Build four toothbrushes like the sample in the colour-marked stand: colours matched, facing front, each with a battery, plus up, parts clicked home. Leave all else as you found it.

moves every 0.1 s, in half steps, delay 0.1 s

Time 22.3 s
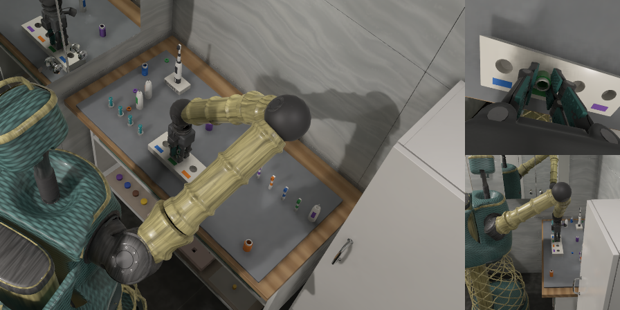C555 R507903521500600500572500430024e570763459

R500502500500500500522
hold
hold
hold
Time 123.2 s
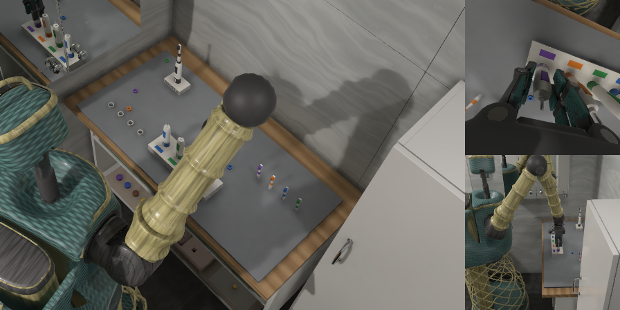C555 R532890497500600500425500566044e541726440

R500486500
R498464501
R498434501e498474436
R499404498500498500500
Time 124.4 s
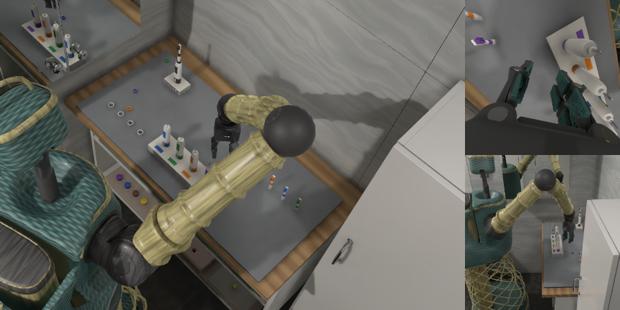C555 R544885515500600499401500489044e568743433

R527582513502446499500e541564533
R512560505502468499500
R503536501502486499500
hold
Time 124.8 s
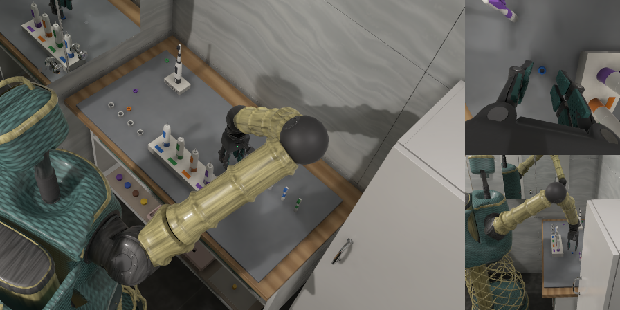C555 R552902518500600500413500451044e578757439

hold
R498500501500500500500
hold
hold
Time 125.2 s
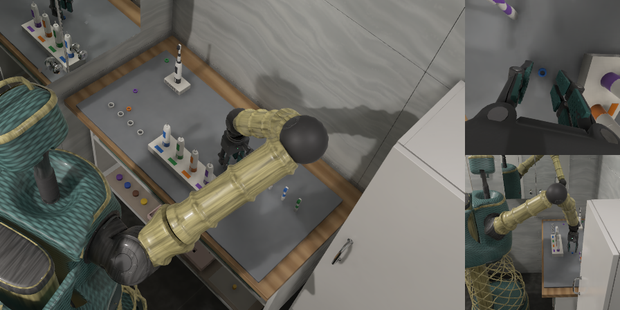C555 R552904518500600500414500449044e578758441

R501516497500500500492
R501530497
R502532499
R501522502
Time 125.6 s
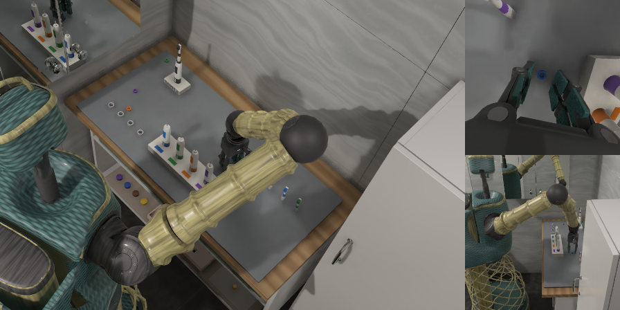C555 R552908518500600500414500449036e578760442

R499510498
hold
hold
hold
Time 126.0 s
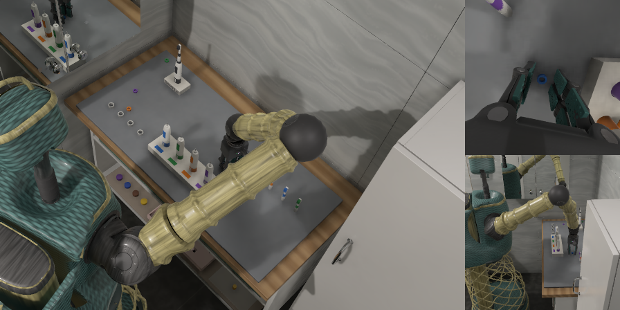C555 R552911518500600500414500449036e579761444

R498500501500500500464
hold
hold
hold
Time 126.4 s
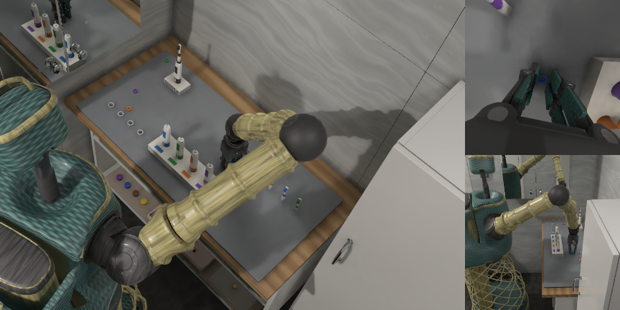C555 R552911518500600500414500449013e579761444

hold
hold
R500496500
R498478501500494500500
R489454505500484500500
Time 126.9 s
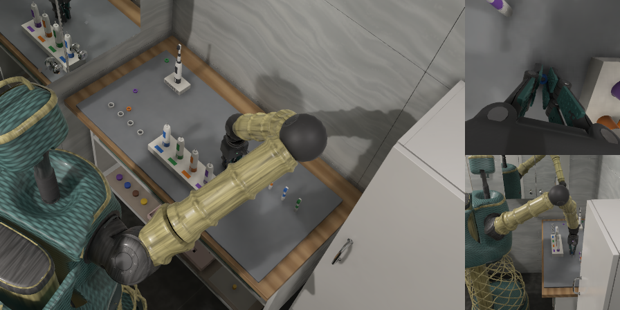C555 R552911518500600500414500449013e579761444

R466432517499464498500
R443420529499442498500e489480488
R425422538499426498500e489486501
R415428541498418501500e492496511
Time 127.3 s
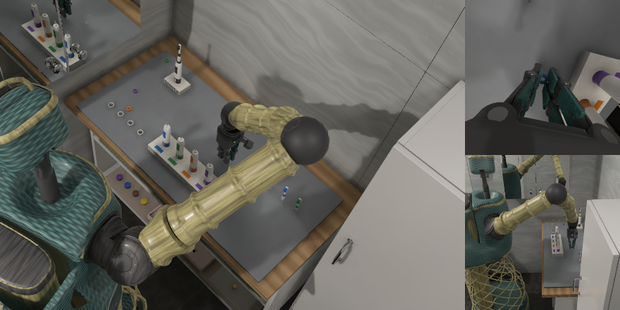C555 R545897522501600500431501428013e578757440

R412432538498414501500e491500518
R408434536500410500500e492502520
R406434528500408500500e491502522
R405434522498410501500e490502523
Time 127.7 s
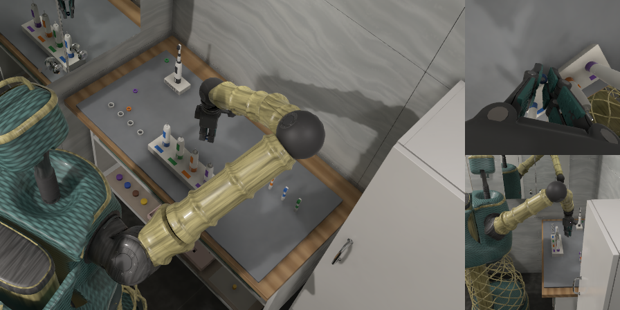C555 R526882530501600500489500401013e575756443

R403434516498414501500e485500523
R402440510498420501500e481498528
R407464507500434500500e478500536
R422494506501448502500e481508541
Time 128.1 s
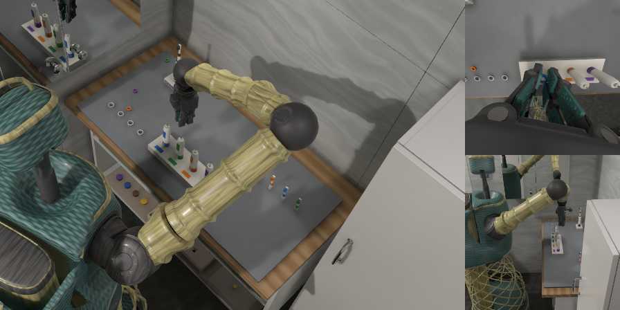C555 R505867534501600500552499414013e571756449

R454522503499470503500
R487532500499490503500
R500524500
hold
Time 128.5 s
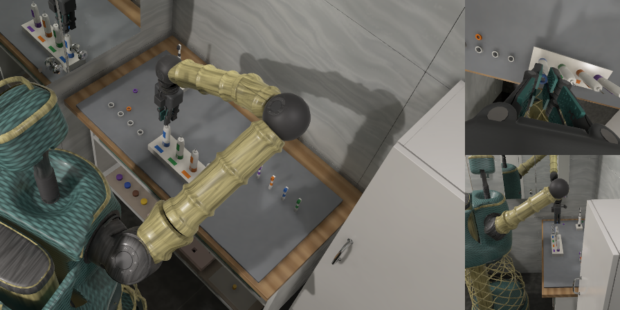C555 R494870534500600500572500430013e568758456

hold
hold
R497500495
R495502491
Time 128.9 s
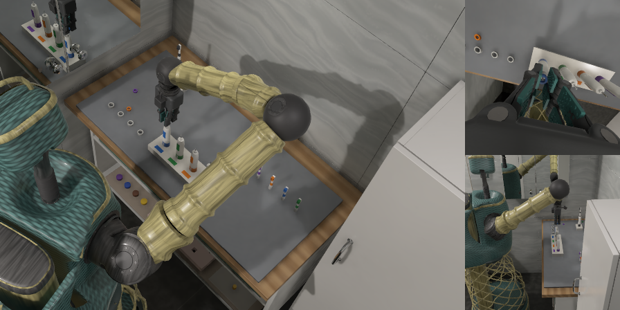C555 R495871534500600500571500430013e569758456

R496506493
R499512498
R500520500
R500524500
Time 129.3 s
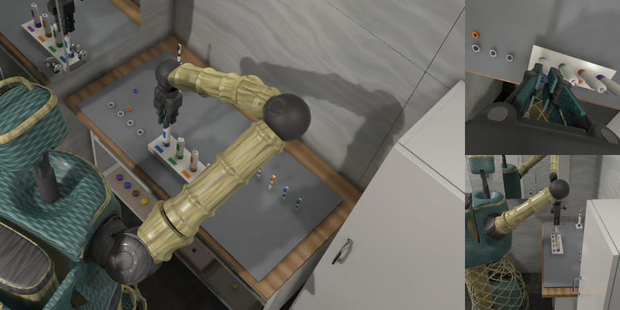C555 R494872533500600500571500430013e569759457

R500520500
R500514500
R500510500
R500508500
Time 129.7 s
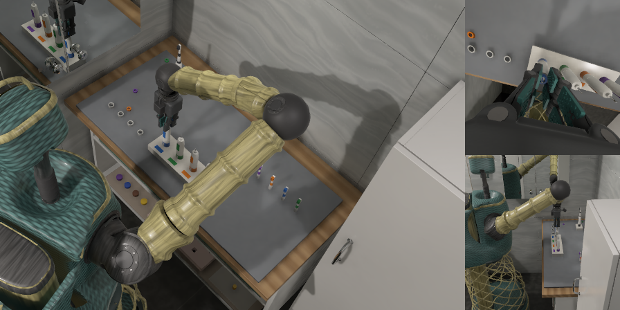C555 R494877533500600500571500430012e569761459

R498504501
hold
hold
R500502500
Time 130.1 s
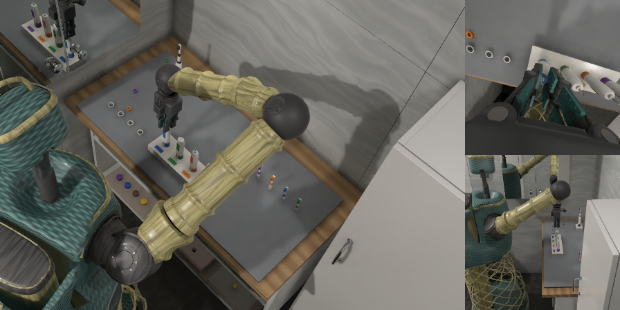C555 R494877533500600500571500430012e569761459

R500502500500500500523
hold
hold
hold
R500494500
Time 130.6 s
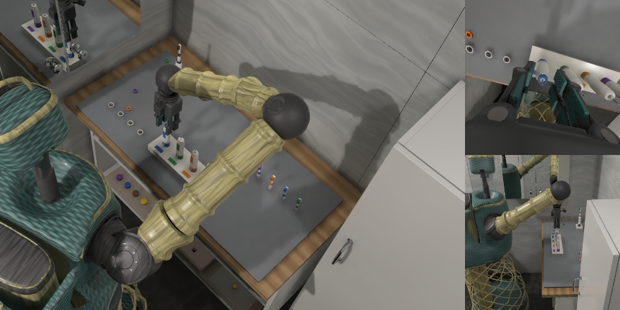C555 R494878533500600500571500430036e569761459

R500476500
R497454504502498499500
R481436521504492498500
R463436542507486496500e467472510
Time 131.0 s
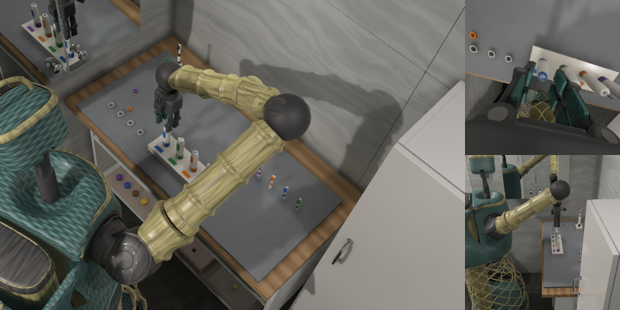C555 R494873534500600500572500430036e569759457

R445476564511480495500e451486545
R433520579513476495500e442508575
R432552582513474495500e439522587
R435564578512474494500e436528587
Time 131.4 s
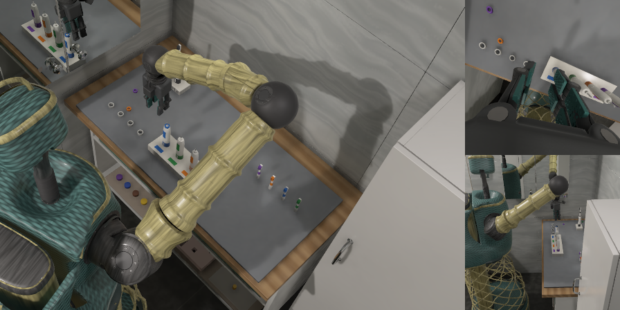C555 R483867546502600508581503441036e559757466

R435568574514474493500
R436570573516474492500
R439574574516474492500
R442576570514476493500
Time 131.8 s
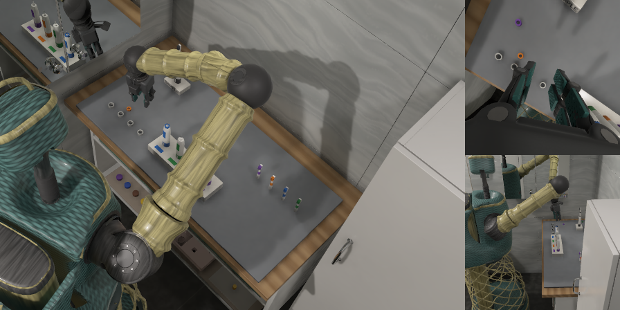C555 R469881563506598518591502458036e545764484

R450578560512480494500
R458574546511484495500
R475560526507488496500
R490544512e475518522
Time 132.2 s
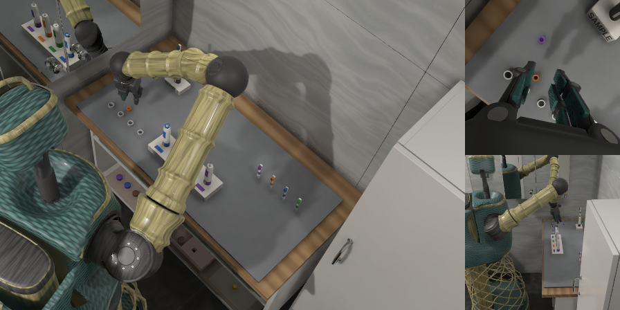C555 R458897576507596527596500473036e532774498

R496524502502498499500e488508511
Re495500503
hold
R502500499
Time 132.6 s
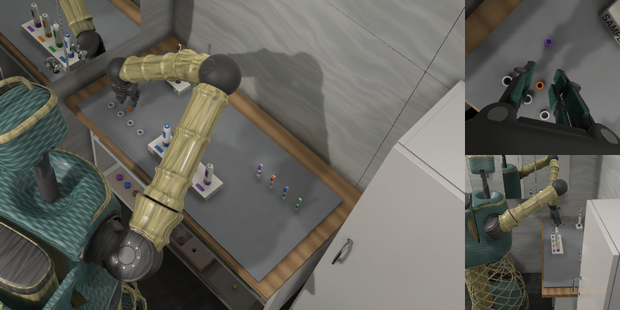C555 R457903578508596528597500476036e529776501

hold
hold
R500516500
R503530501
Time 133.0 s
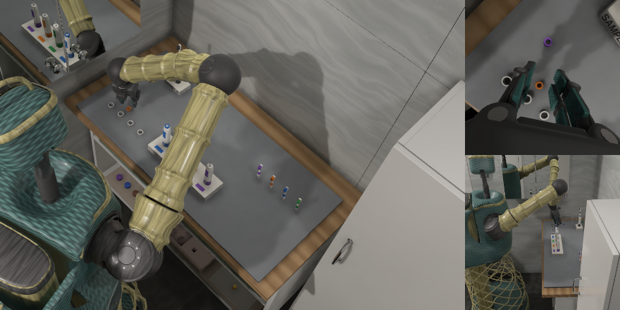C555 R457903578507596528597500476036e529777502

R503532501
R500524500
R499512498
hold
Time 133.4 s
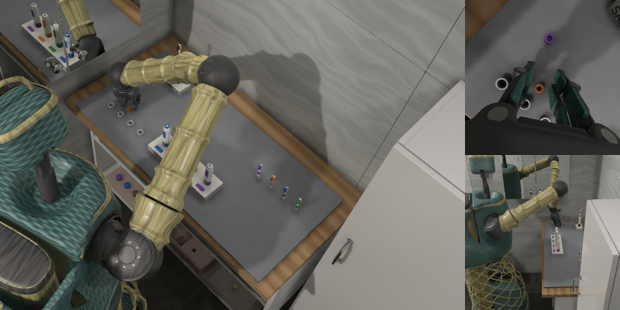C555 R457909578507596528597500476036e528780503

hold
R502500499500500500464
hold
hold
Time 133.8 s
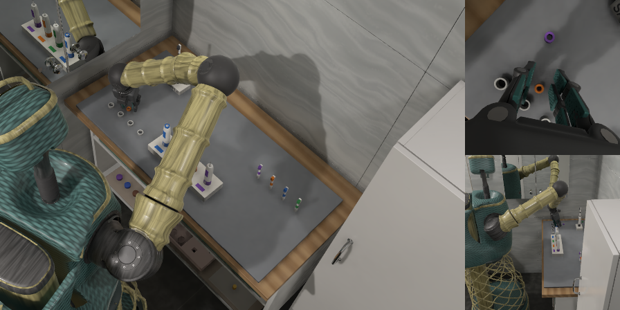C555 R457910578507596528597500476030e528780503

hold
hold
hold
R500486500
R504464498500502500500
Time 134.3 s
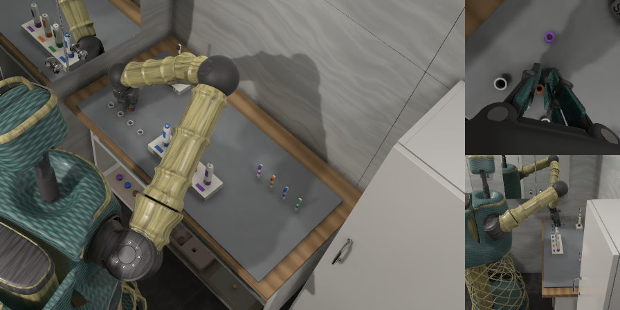C555 R458910578507596528597500476016e528780503

R520442487500506500500
R548428471500510500500
R572424456498514501500
R587434446498516501500
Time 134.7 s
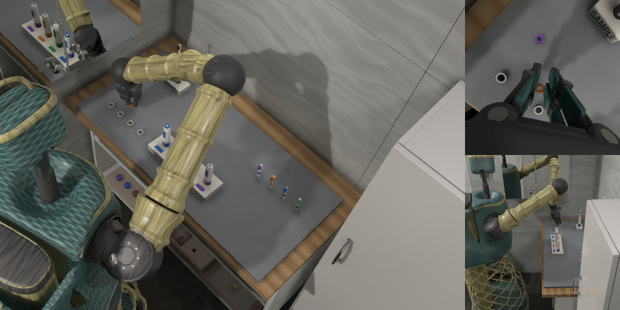C555 R463899575509595529596500472016e533772497

R592444444498516501500
R593450441498518501500
R592454435497520499500e558454416
R589454428497520499500
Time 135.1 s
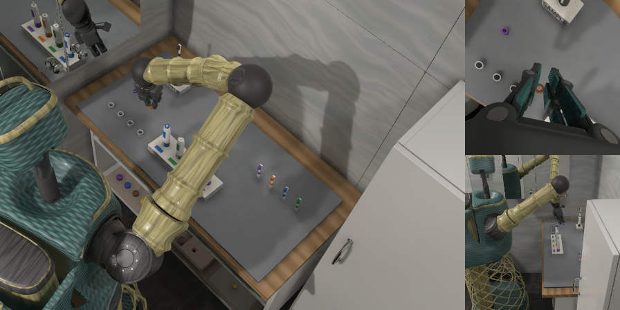C555 R482885563511596527592501460016e549762480

R582452424499520498500
R577452418499520498500
R572452412497520499500
R566452405497520499500
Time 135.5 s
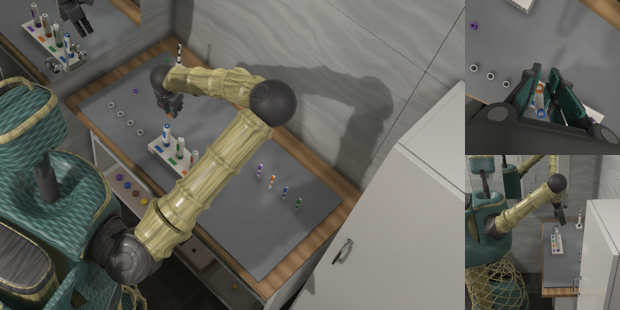C555 R500875546515596525585501447016e561752459

R563456403499520498500
R557458401499518498500
R552472404499516498500
R549494412499514498500
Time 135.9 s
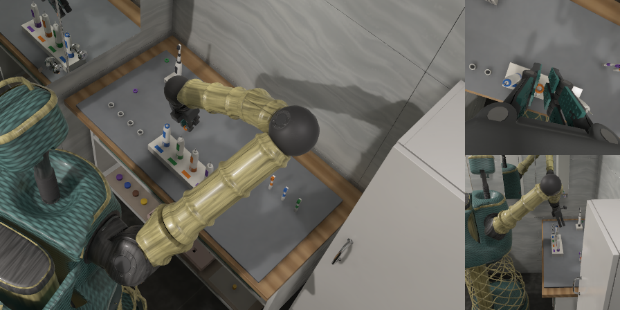C555 R515864523519595523576501435016e572746429

R535518437
R517534471497504499500
R504532494
R498516501
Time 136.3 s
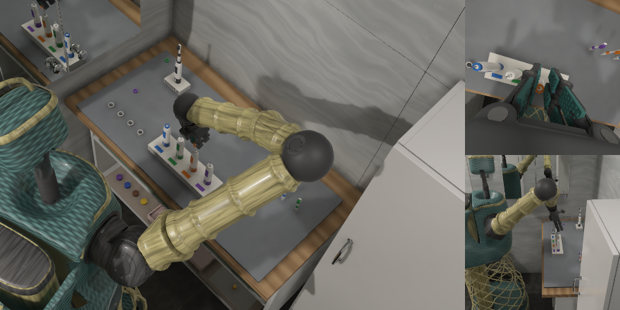C555 R522867512521595522572500431016e576748422

hold
hold
hold
R501508502
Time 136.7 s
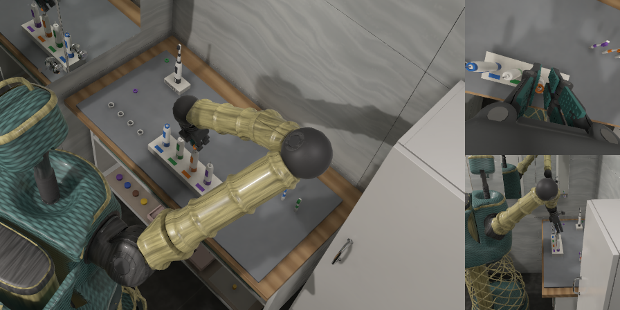C555 R522869512521595521572500430016e576748424

R500516500
R500522500
R500522500
R500518500
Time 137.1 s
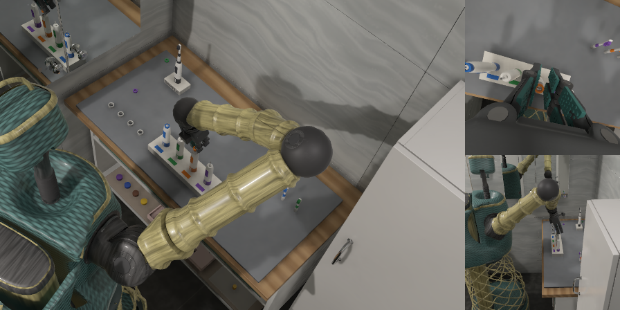C555 R522872512521596521572500430016e576749426

R500514500
R500512500
R498508501
R498504501
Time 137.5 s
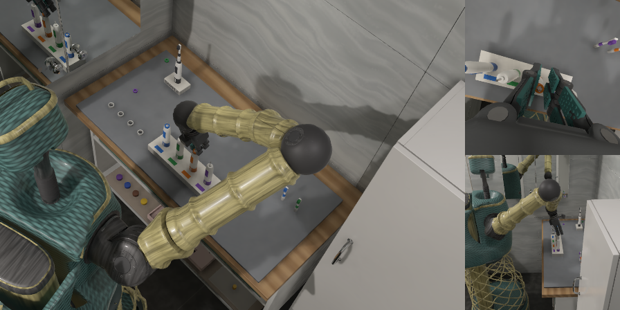C555 R522876512521596521572500430016e577750428

hold
hold
R500502500500500500520
hold
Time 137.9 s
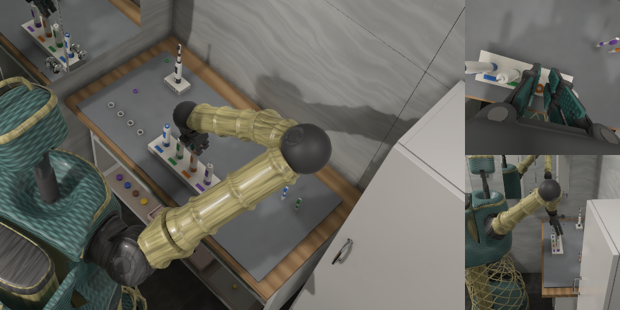C555 R522876512521596521572500430016e577750428

hold
hold
R500486500
R500464500
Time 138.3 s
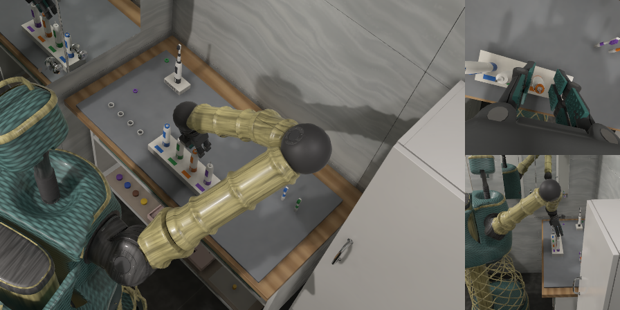C555 R522876512521596521572500430036e577750429

R506448520
R518446556
R528458589
R535480608
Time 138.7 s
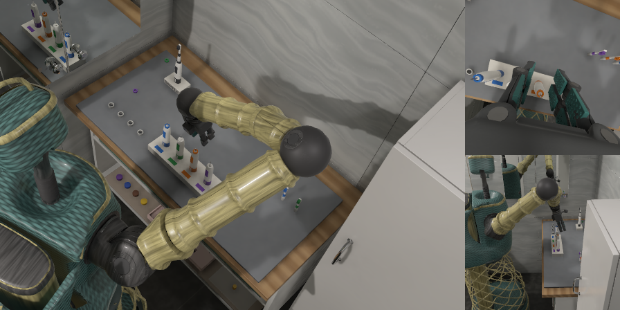C555 R525866520521596521572500431036e576748425

R538496613
R538504613
R537506616
R537506616
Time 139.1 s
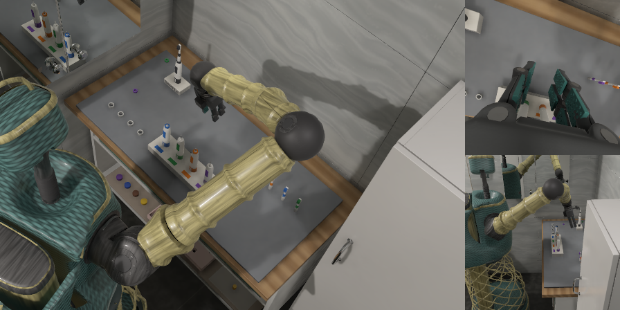C555 R534865548520596520572499430036e573753442

R531508617
R520508618
R507508620
R495508622
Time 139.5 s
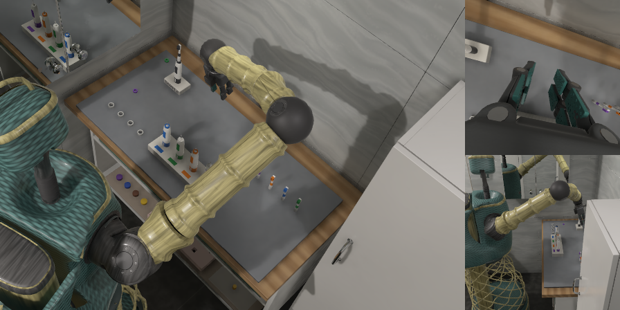C555 R538866573520596520572500431036e569762460

R480508618
R465508615
R449508611e432534591
R437510604
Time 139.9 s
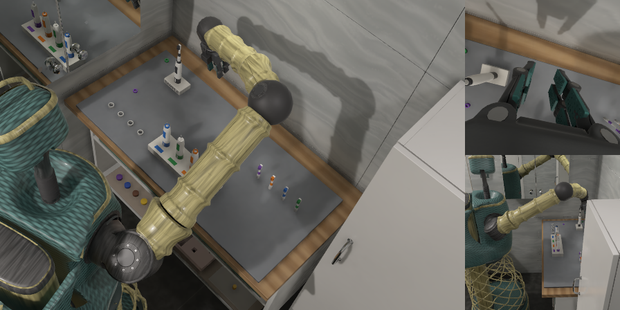C555 R532868599520596520572500431036e557770480

R426508596
R418508589
R414510587
R411518584
